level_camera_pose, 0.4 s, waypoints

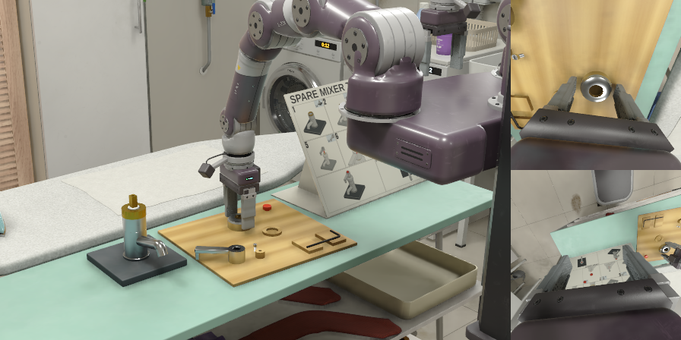R 394 402 1692, 0 100 0, -81 0 -58, 94. L -35 730 1639, 1 100 0, -49 0 87, 69. Base. Camera 1621, 0 35 94, 100 0 0
R599600673500600500419500442094 L491683660501600500451500587069 B500500500

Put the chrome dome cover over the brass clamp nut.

L491684660500600500451500587069
